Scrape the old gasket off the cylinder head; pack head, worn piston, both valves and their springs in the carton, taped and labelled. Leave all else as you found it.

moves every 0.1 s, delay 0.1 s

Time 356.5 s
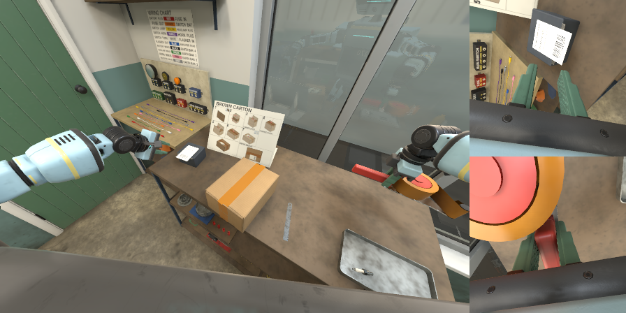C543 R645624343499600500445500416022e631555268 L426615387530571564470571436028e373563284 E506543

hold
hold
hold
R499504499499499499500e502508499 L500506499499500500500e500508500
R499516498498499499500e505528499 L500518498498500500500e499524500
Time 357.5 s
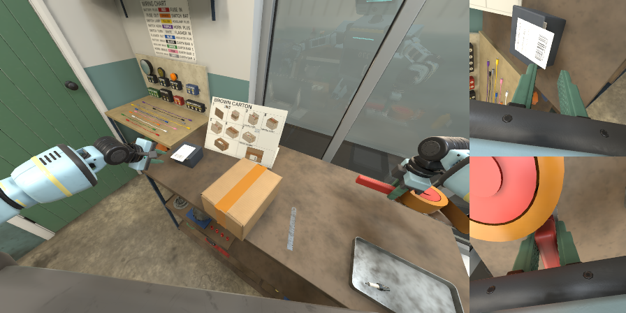C543 R643625330500600498446498416022e632565255 L425617374530572563470569434028e370570271 E506543

R500495502502500499500e499519499 L501495502e500515498
R500494502 Le501504499
L500500500
hold
hold
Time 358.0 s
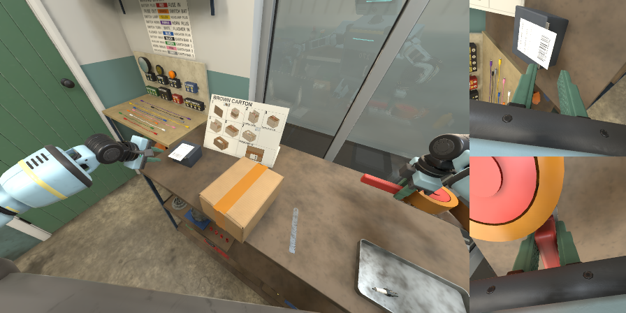C543 R643621329500600500446500416022e633570252 L425612372530571564470570436028e369573269 E506543

R506515507 L500506502504500499500
R512531513 L501510505508500497500
R509540512 L501512506508501496500
R506540507 L501510507508501496500
R502538502 L501511505509500497500
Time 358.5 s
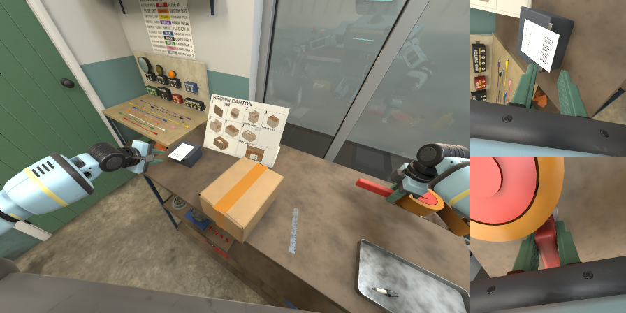C543 R647635333499600500446499416022e628573257 L425616374533563570473578443028e369576267 E506543

R501534500 L502511505509500496500
R500526499 L501511505509500496500
R500518500500500500524 L501511506509500496500
R500508500 L501511505508500497500
L501510505508500497500
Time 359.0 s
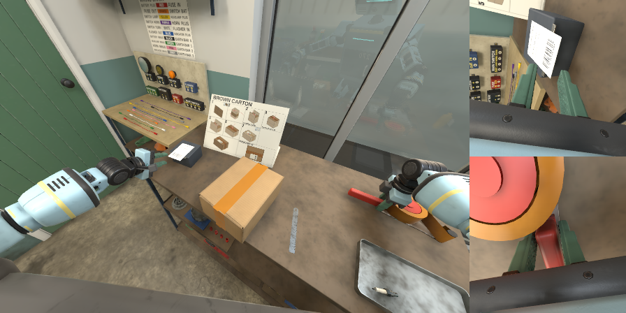C543 R647649333499600500446500416036e623579261 L426622378537548580480588457028e371582265 E506543

L501506503
L500502501502500499500
hold
hold
R500501500
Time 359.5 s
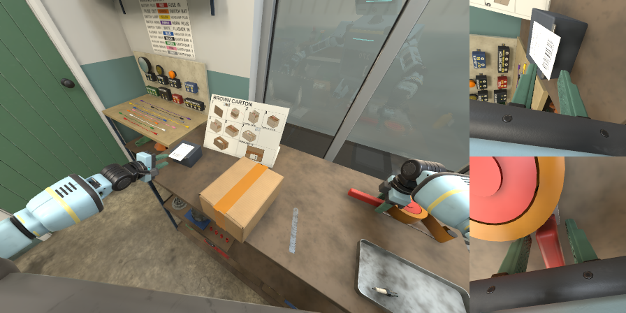C543 R647649333500600500446500416046e623579261 L426624379538542582482591462028e373585264 E506543

hold
R500489500 L502504502505500498500
R500469500 L503512506514500494500
R499455500 L504517508519501491500
R497452499 L503517509520500491500
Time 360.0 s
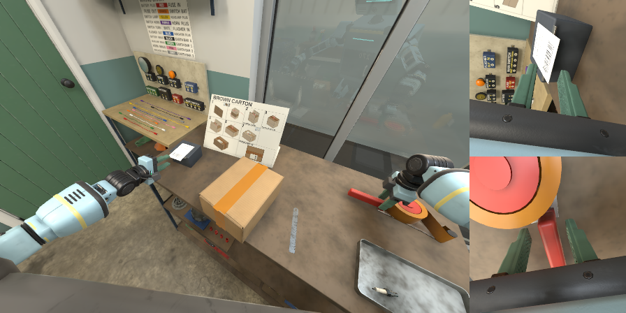C543 R647641333500600500446500416046e625578260 L427627380541529587488596474028e375590263 E506543

R491455499502501503500e513483490 L504511511515500494500
R481459498505502507500 L507506513507500497500
R474461497507503511500 L507499516503500499500
R468464495508504513500 L508502516
R465463495509504514500 L505500513501499500472
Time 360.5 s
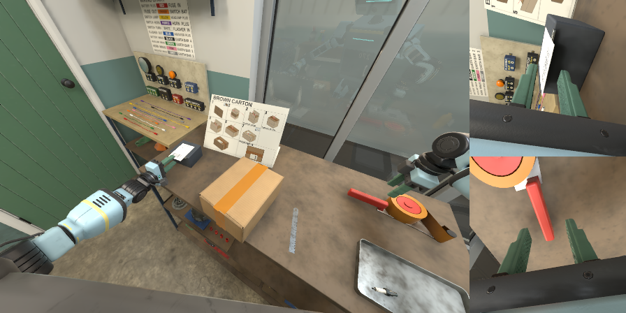C543 R638618332489599509443501418046e632571253 L431631388543509590496600492028e385599267 E506543

R464463495510503514500 L502500506
R473471496507502511500 L500500501
R487486498503501506500
hold
R499501501
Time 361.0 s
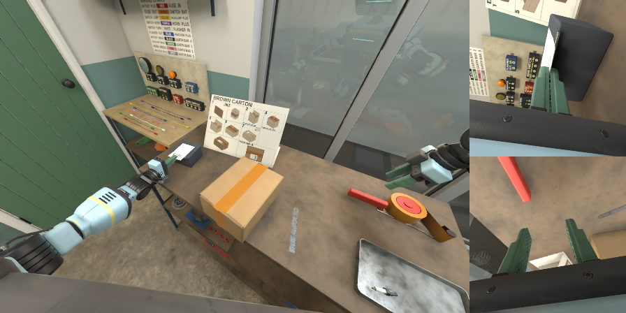C543 R625604330473594521439500421046e637569244 L432631391542507590497600493000e388599271 E506543

hold
hold
hold
R500500501500500500540 L499497498
R500500501500500500540 L498489495
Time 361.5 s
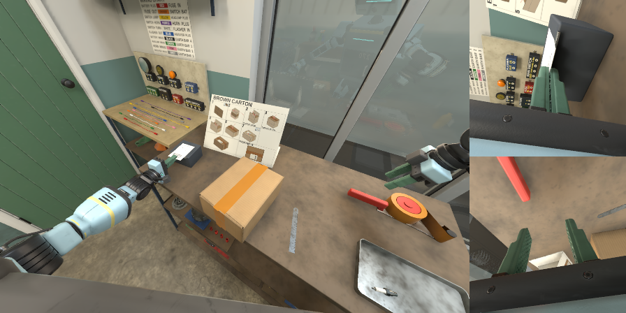C543 R625604330473594521439500421047e637569243 L432631390542507590497600493000e388599270 E506543

R500500500500500500540 L496476490499500501500
R500500499500500500540 L495467487498500501500
R500500499500500500527 L494462485498501501500
L495462485498501501500
L500464484498501501500
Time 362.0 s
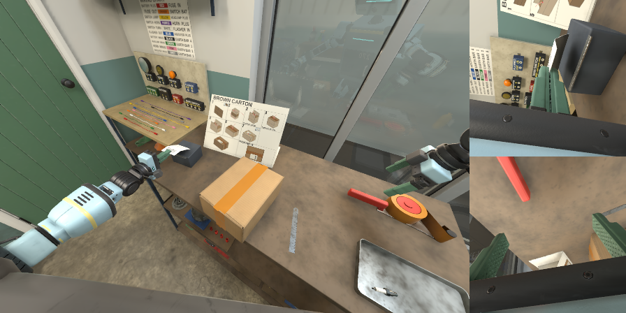C543 R625604330473594521439500421110e637569243 L429615384542511590495599490000e380596263 E506543

L508469481497501501500
L521477478498503501500e498507486
L532485475498504501500e504513488
L541491473498505501500e508516490
L545493471499506501500e511517492
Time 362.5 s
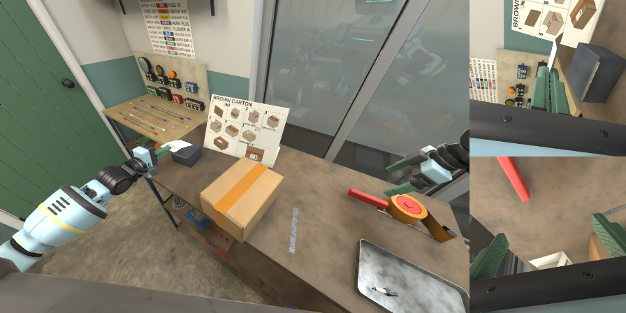C543 R625604330473594521439500421110e637569243 L438602372545516588492599486000e376596255 E506543

L546495470498506501500
L545494471498505501500
L545494471498505501500
L545495471498506501500
L546494471498506501500
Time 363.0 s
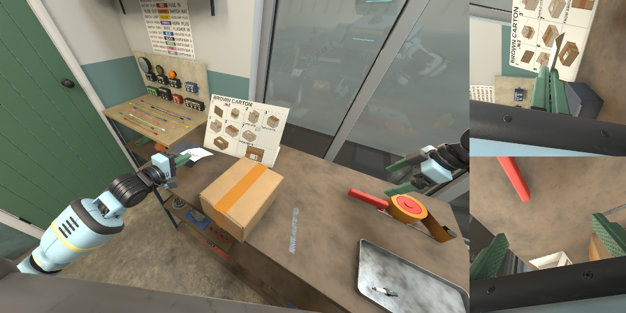C543 R625604330473594521439500421110e637569243 L462598355553519582489598484000e383606252 E506543

L545494471498505501500
L545494470498505501500e527519501
L544495471498505501500
L541499475498505502500
L535505483497504503500
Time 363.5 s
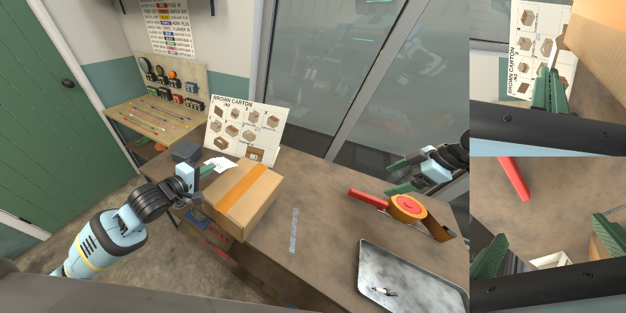C543 R625604330473594521439500421110e637569243 L486595340560523577485597482000e396615253 E506543

L525515495494502504500
L515523505493501505500
L506517505495501504500
L501506502
hold
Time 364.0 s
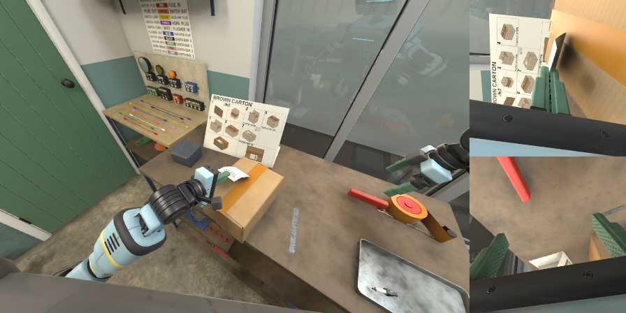C543 R625604330473594521439500421110e637569243 L496602338560534572478594474000e405617258 E506543

hold
L500507501498500501500
L500515501496500503500
L500519501492500507500
L499519500489500509500
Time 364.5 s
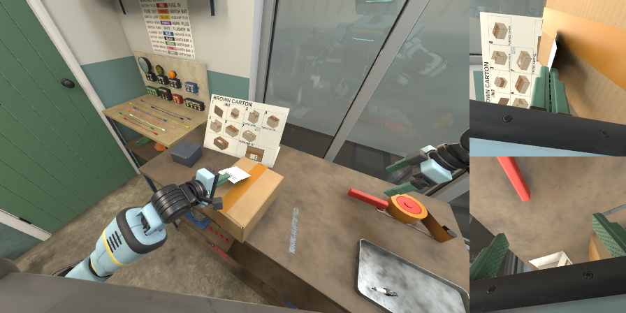C543 R625604330473594521439500421110e637569243 L496607339559539570474592470000e404617258 E506543

L499518499488500510500
L499517499488500510510
L500510500492500507500
L500503500
hold
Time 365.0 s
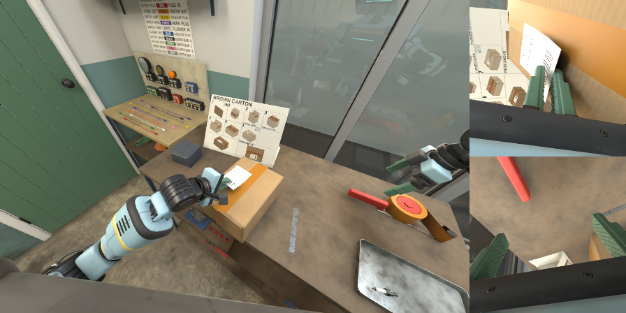C543 R625604330473594521439500421110e637569243 L495614338552560561461580455010e407614266 E506543

hold
hold
hold
L496497496e499502496
L493493491
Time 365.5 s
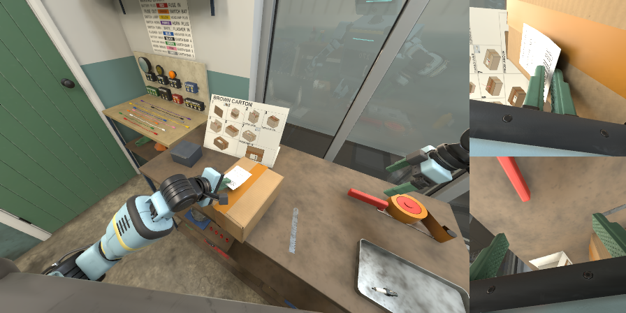C543 R625604330473594521439500421110e637569243 L495614338552560561461580455010e407614266 E506543

L491492488
L492491490498500501500
L494486494491500507500
L499482500484499513490
L507487509480499516500
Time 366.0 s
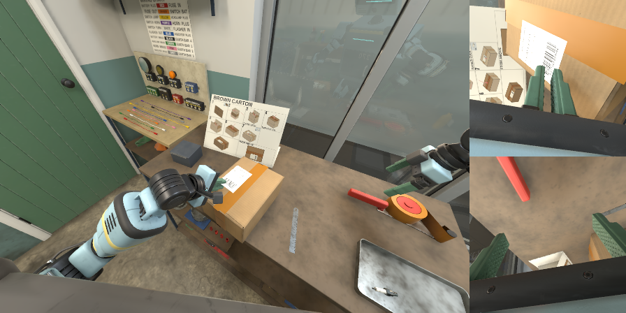C543 R625604330473594521439500421110e637569243 L491608334547568556456573448010e405612268 E506543

R501501501 L513494516480500516500
L510497512487500510500
hold
L499500499500500501500
hold
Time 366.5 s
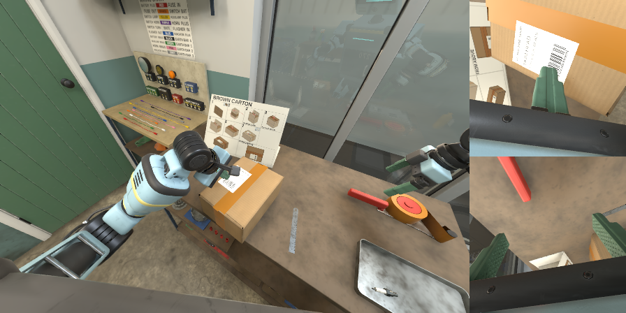C543 R625605330473594521439500421110e637569243 L495606338533586538444550434000e419602287 E506543

L500500500500500500500
hold
hold
hold
L511512513497501503500
L521523524494501505500
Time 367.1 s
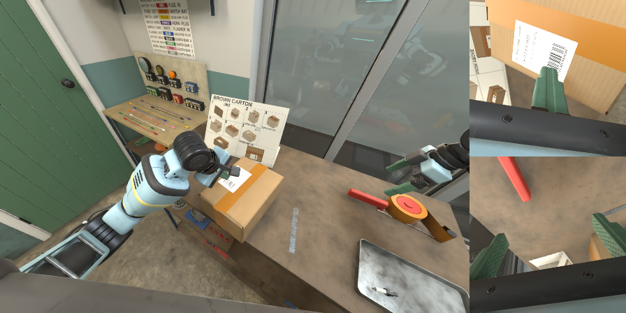C543 R625604330473594521439500421110e637569244 L495606338532587538444550434000e419602287 E506543

L520525522494501505500
L512521513
L504517505499500501500
L500514501
L500509500
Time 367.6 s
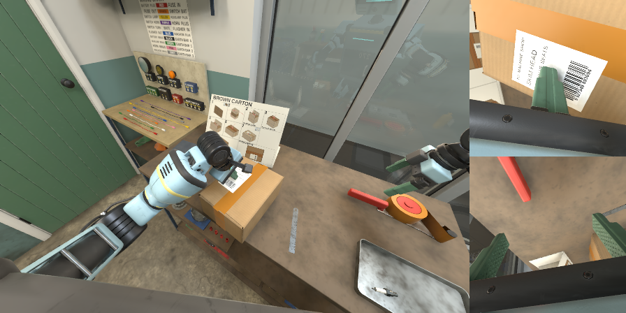C543 R625604330473594521439500421110e637569244 L503617346527591531440541431000e428600290 E506543

hold
L500509500
hold
L500508500
L500502500
L502497503
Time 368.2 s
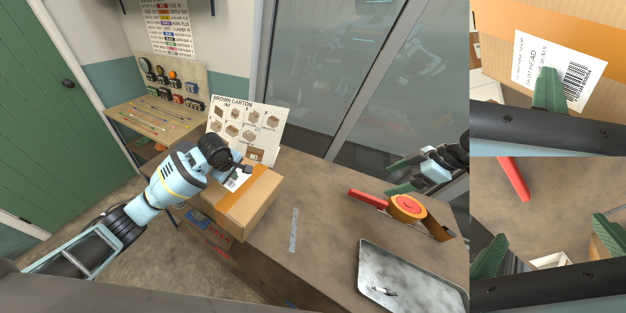C543 R625605330473594521439500421110e637569244 L503617347527591532440542432000e428601291 E506543

L512496514
L521499525
L516506518
L505512507
L500511501
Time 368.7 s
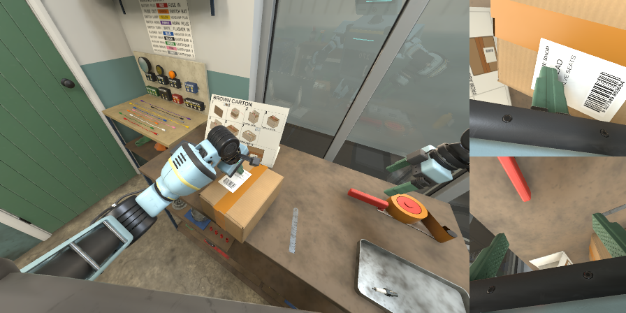C543 R625604330473594521439500421110e637569243 L509617353527591531440541431000e435596294 E506543

hold
hold
L500509501
R500500501 L500503501
L498497499
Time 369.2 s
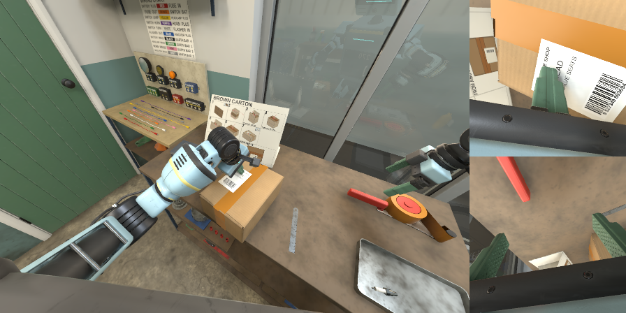C543 R625605330473594521439500421110e637569244 L509617354527591532440542432000e435597294 E506543

L488496487
L477496474
L472498466e472517483
L474501468
L484508480
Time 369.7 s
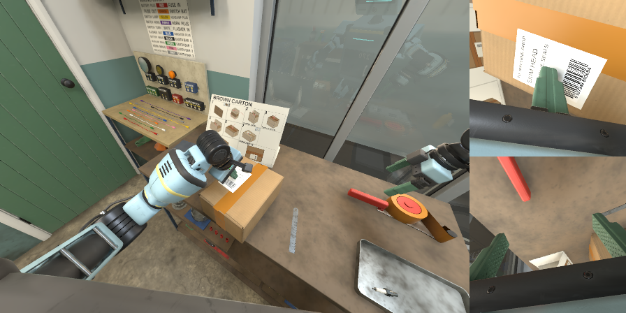C543 R625604330473594521439500421110e637569243 L501615344527591531440541431000e427601290 E506543

L494513493
L499510499
L499510499
hold
L499506499
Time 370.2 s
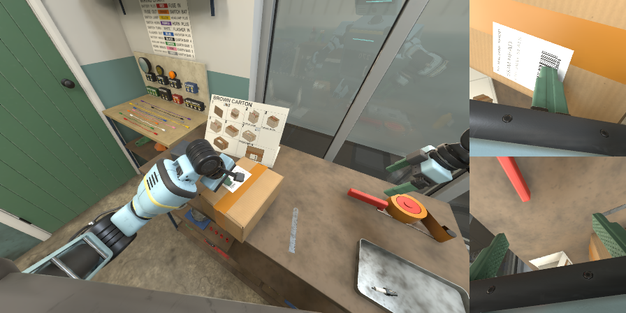C543 R625604330473594521439500421110e637569244 L497617340528590532441543432000e422604286 E506543

L500488499
L500469499
L501470500
L500489500
hold
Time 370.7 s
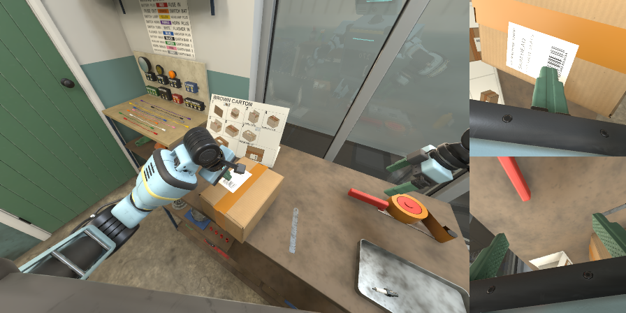C543 R625604330473594521439500421110e637569243 L497608339527591531440541431000e423600290 E506543

hold
hold
hold
L488487511501497499540
L475474522503493498540
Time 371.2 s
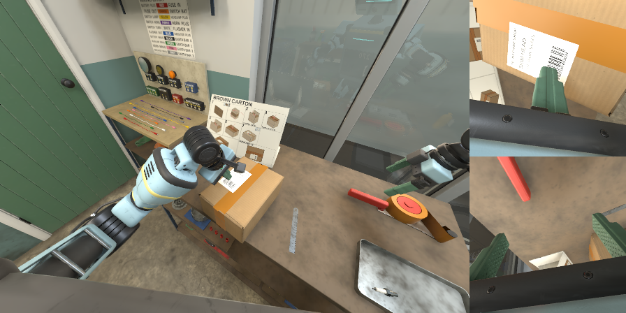C543 R625604330473594521439500421110e637569243 L496607339527591531440541431000e424600290 E506543

L469469526504491497540e481482508
L470471525504492497540e478479509
L470470526504492497540
L473472524503492498540
L483482515502495499540
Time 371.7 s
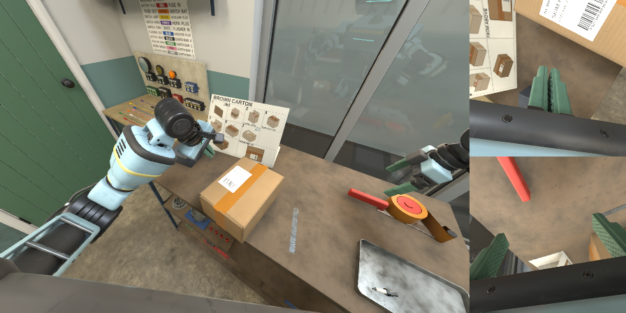C543 R625604330473594521439500421110e637569243 L480591353526587542454549426011e414591294 E506543

L494494505501498499540
L499500500501500500540
L500500500500500500540
L501501500500500500539
L501500500
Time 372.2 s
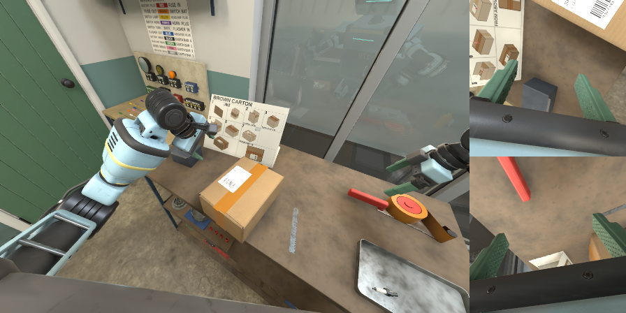C543 R625604330473594521439500421110e637569243 L477588356525587543457550425083e413588295 E506543

hold
hold
hold
hold
hold
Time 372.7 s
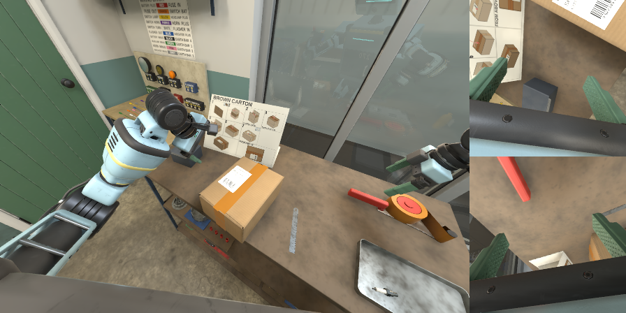C543 R625604330473594521439500421110e637569243 L477588356525586544457550425100e413588295 E506543

hold
hold
hold
hold
hold
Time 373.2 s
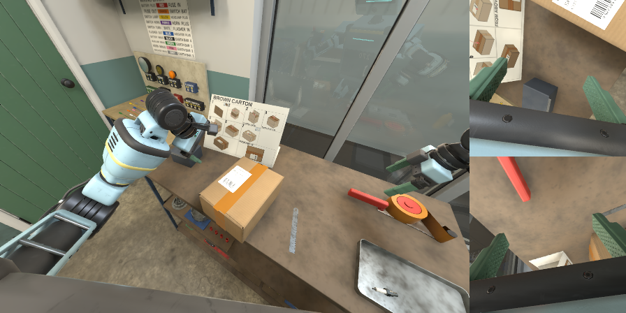C543 R625604330473594521439500421110e637569243 L477588356525586544456550425100e413588295 E506543

done
